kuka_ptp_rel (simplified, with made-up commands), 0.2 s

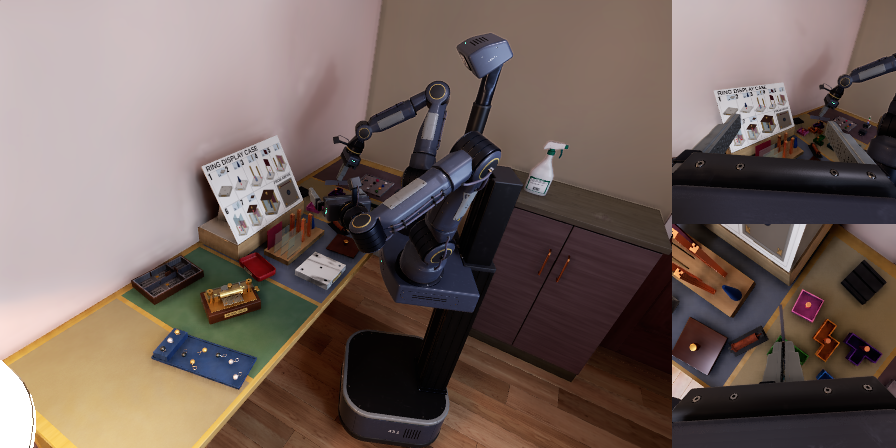R joints 113 13 99 124 -34 39 -12, 368 -332 1049, 33 9 -94, 25 -97 0, 2. L joints 26 -2 -15 107 64 97 61, 368 265 1295, 41 -91 -7, -91 -41 0, 110. Torso joints 586. Base. Camera 337 1176 1779, 1 -84 -54, -99 -8 10

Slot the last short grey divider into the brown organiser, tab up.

R: PTP_REL {A1 -0.01, A2 -0.07, A3 0.05, A4 0.02, A5 0.02, A6 -0.01, A7 0.07}
R: GRIP(0.0)
L: PTP_REL {A1 0.04, A2 0.08, A3 -0.04, A4 -0.07, A5 0.01, A6 0.08, A7 -0.03}
SET_base({forward 13.1, left 29.2, turn_left 0.00})
